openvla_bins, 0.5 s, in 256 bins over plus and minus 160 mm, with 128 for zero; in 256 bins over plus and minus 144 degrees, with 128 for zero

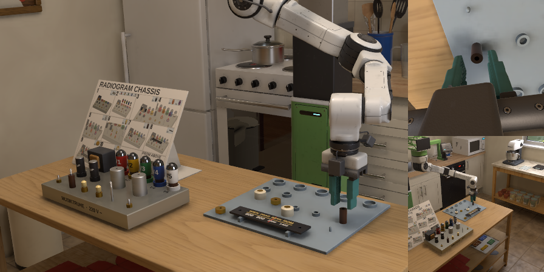R 332 155 1382, 5 96 27, -74 -15 66, 33. Base. Camera 608, -5 -96 -27

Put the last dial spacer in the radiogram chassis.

129 149 135 128 128 128 38 128 128 128
